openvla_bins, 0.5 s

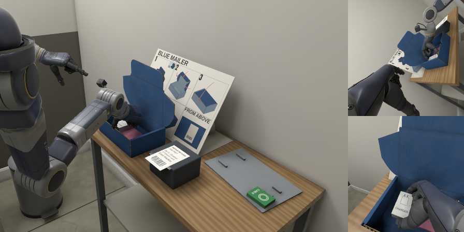R -192 29 1152, -35 57 74, 77 -27 58, 49, tips 14 4 124, 15 92 125, 6 45 63, -10 42 56, -22 41 51. L -403 -151 1203, 43 65 63, -90 29 33, 72, tips 15 12 123, 15 -105 124, 6 -43 75, -10 -40 66, -21 -39 60. Base. Camera 1402, 4 -89 -46

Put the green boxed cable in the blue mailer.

128 127 128 128 128 128 153 129 124 128 128 130 128 128 127 136 128 127 134 128 127 131 128 128 128 128 128 128 191 128 128 128 128 128 128 128 128 128 128 128 128 128 128 128 128 128 128
